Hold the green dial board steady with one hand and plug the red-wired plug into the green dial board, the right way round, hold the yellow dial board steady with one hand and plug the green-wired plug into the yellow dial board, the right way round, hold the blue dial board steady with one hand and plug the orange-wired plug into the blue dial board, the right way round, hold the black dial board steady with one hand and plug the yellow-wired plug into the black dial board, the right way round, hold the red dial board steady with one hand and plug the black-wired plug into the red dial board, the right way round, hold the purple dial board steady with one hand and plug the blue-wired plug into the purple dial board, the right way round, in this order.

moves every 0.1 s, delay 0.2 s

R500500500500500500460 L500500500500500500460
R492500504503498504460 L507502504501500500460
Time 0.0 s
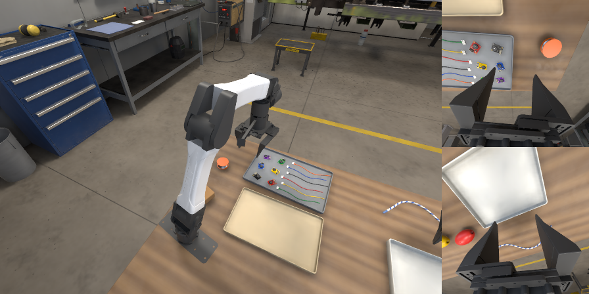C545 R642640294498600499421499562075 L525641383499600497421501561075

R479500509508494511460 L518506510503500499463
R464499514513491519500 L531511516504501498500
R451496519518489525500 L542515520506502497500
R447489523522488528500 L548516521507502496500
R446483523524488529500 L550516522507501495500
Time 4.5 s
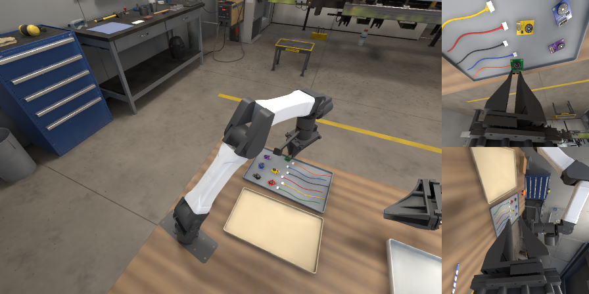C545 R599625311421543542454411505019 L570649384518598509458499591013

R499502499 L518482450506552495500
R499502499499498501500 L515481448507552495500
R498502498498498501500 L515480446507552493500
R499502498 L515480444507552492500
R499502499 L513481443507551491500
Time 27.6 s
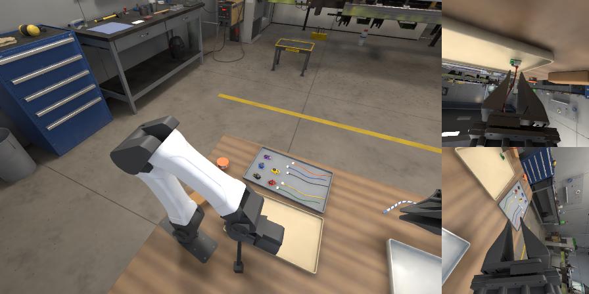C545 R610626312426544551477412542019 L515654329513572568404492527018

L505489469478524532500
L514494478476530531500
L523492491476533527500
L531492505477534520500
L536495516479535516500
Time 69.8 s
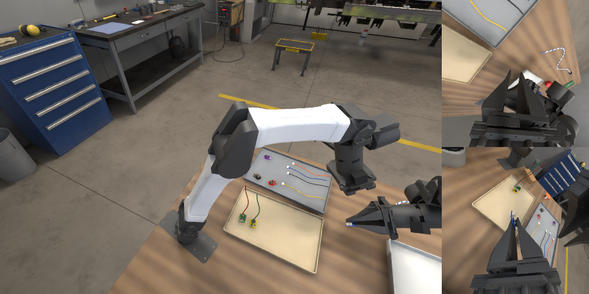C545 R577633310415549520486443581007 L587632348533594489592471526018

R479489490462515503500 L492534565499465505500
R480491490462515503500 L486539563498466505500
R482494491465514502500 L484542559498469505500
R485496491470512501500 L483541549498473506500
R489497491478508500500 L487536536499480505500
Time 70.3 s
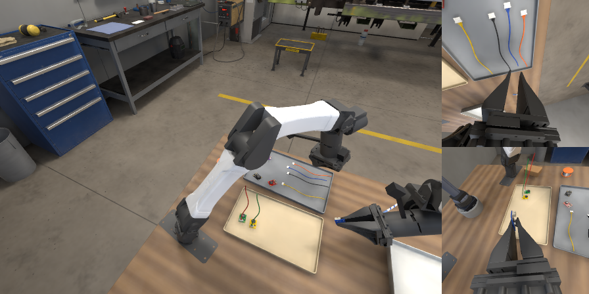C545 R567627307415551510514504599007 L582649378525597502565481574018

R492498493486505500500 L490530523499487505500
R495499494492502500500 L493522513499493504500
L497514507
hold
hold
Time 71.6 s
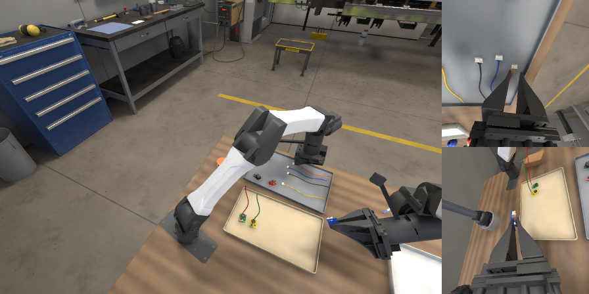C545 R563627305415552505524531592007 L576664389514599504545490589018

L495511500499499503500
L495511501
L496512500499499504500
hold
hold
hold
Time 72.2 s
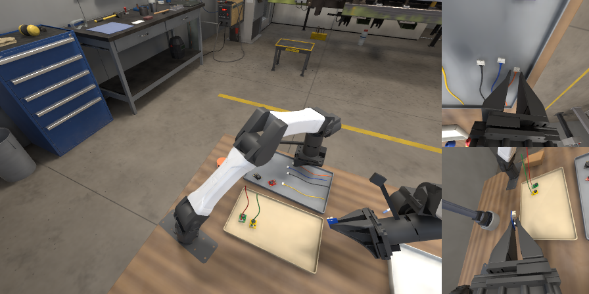C545 R563627305415552505524531592007 L576665389513599503544491589018

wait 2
L500498503502500500500
L503488506503501498500
L501495507502500500500
L500506504501500502500
L498511503500500502500
L497511503500500502500
L498511503
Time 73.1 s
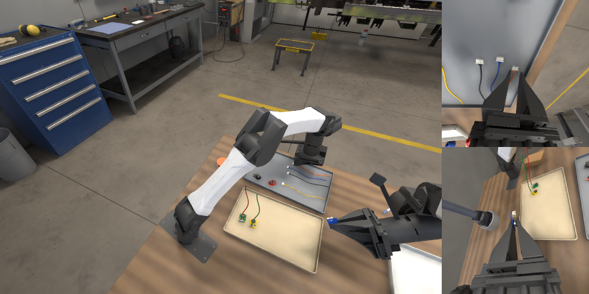C545 R563627305415552505524531592007 L576664390513599504545491589018

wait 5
L500497501500500500500
L501488499500500498500
L499495499499500500500
L497506499498500502500
L497509499498500502500
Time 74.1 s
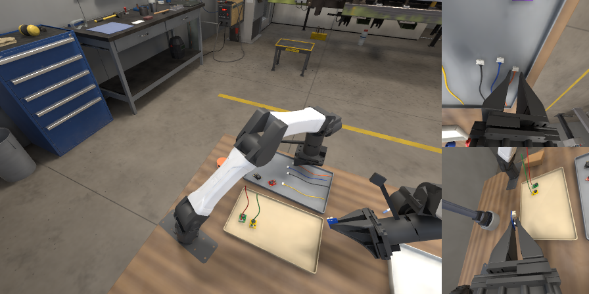C545 R563627305415552505524531592007 L576664389512599503545492589018

L499511498
L499510498498500501500
L498511499
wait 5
L503496501500500498500
L506485502501500495500
L505493501500500496500
L502504500499500499500
L501507500
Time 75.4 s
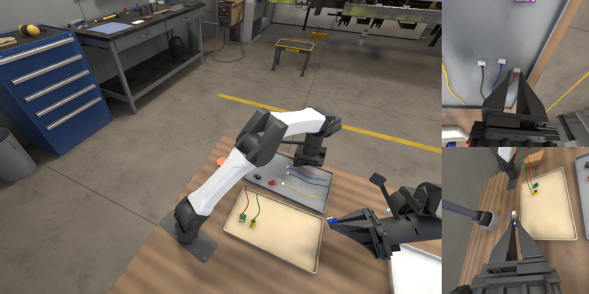C545 R563627305415552505524531592007 L575664389512599502545493589018

L501510500499500500500
hold
hold
L501510500
hold
hold
L501510500499500500482
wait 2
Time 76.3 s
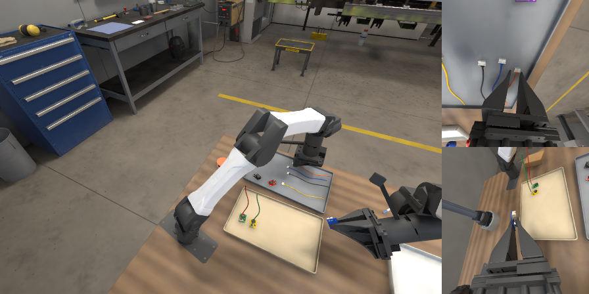C545 R563627305415552505524531592007 L576664389512599502545493589016

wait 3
R498500497 L503487497501500498500
R498500498500499500500 L504464493502498495500
R498499501502499501500 L500447483501489493500
R497497504504498502500 L498438471499478491500
R497496506505497504500 L497440458497468490500
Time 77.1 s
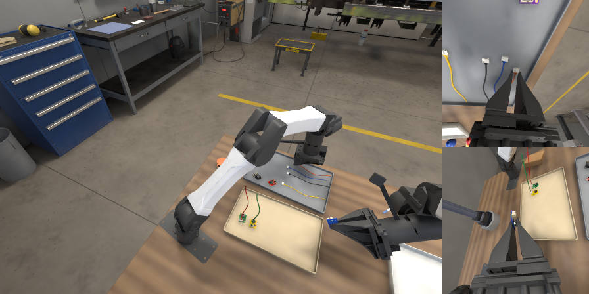C545 R563627305414552505524531592007 L575658386514599502540492592011

R497497508506496504500 L494450448494462491500
R497497508506496504500 L491462442490458493500
R496497508507496504500 L489470442487457495500
R496497508506496504500 L489472443487457495500
R497498508506496504500 L488470443487457495500
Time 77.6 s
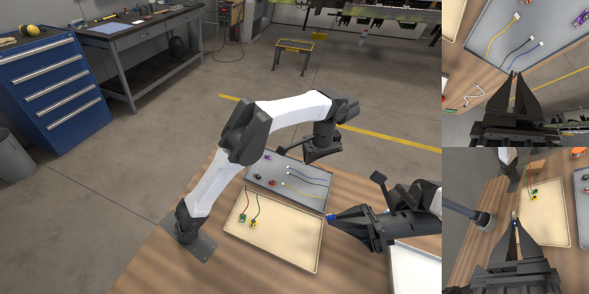C545 R563626308412548505518523595007 L573638366525597505483499599011

R497498508506497504500 L487469444486458495500
R497498508506497504500 L487470447486458495500
R497498508507497504500 L486473450485459496500
R497499509507497504500 L486476454484460496500
R497499507506497503500 L486483461486464497500
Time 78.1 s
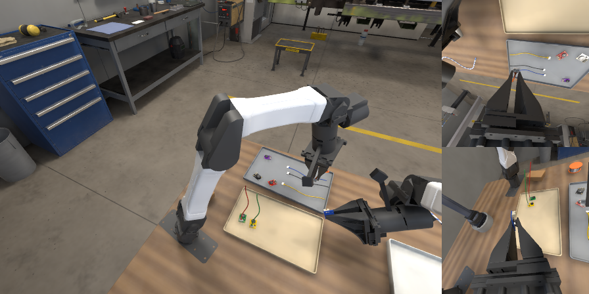C545 R562625311410543505512514598007 L569625340530595503423523559011

R497498506505497503500 L488489466488470498500
R497498504 L493497473493479498500
R497499503502499502500 L496503480497487498500
L498504488499493499500
hold
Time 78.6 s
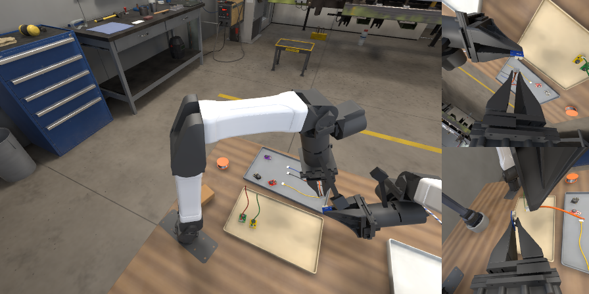C545 R561625313408540505509507599007 L564620324532595500406532509011

hold
hold
hold
hold
hold
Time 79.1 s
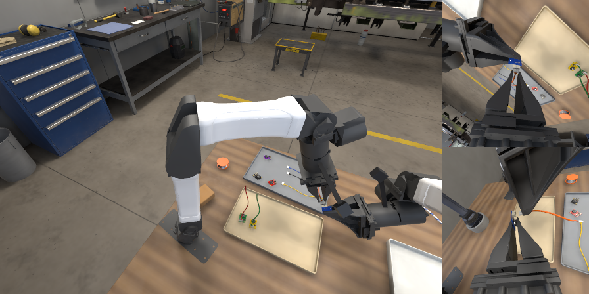C545 R561625313408540506509506599007 L563621322532595500405532505011

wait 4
R499501502499500501500 L502498498500501498500
R499503502498501501500 L503497495499502497500
R498503502498502502500 L502497495498502497500
R498503501498501502500 L502497496
R498502500
hold
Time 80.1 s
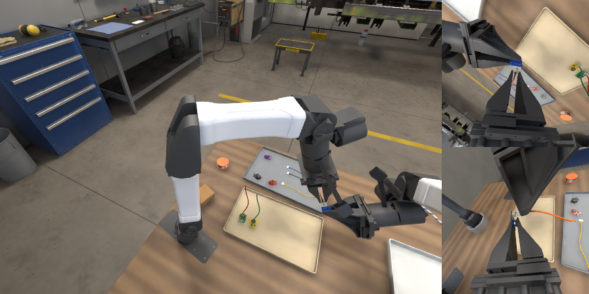C545 R561625313408539506510508599007 L564621321533595499406533506011

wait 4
R501501506500502501500 L497492480493505499500
R504500512501504502500 L491489463488509500500
R506498517503505504500 L486485448482512502500
R508496521504507505500 L481481433477515503500
R510494526505508505500 L476478421473517504500
R513493530506509506500 L472474411469519505500
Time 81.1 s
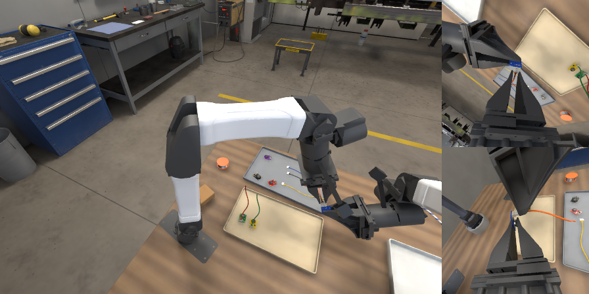C545 R562626314408539508512508599007 L563621320532595498405532507011

R514491533507510507500 L470471405465520505500
R516490535508510507500 L468469402463521505500
R516490536 L468469403462521505500
L468469403
hold
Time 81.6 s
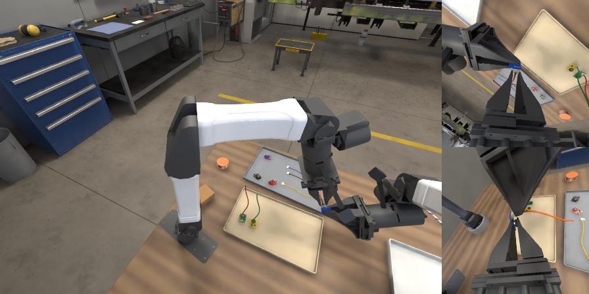C545 R562626314408539508512509599007 L562621318530595499405530508011

L468469405461520505500
R515490536 L470470409462519504500
R510493529507508506500 L481475428471516502500
R505496520505505504500 L492482452481511499500
R500498512503502503500 L498487473491506498500
R497500504501500501500 L502492493499501497500
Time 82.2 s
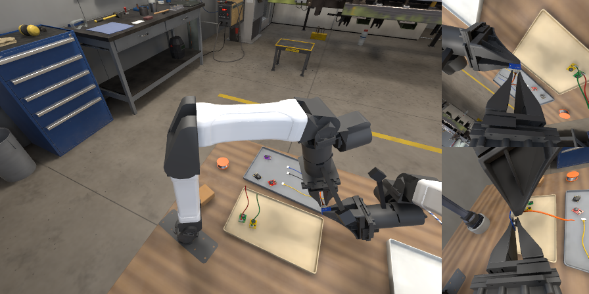C545 R562626314408539507512509599007 L562621319531595501405531508011

R495502498500498500500 L506494511505497496500
R495503494499497499500 L509495526510494496500
R495503493 L509494527510493496500
L509494525510494496500
hold
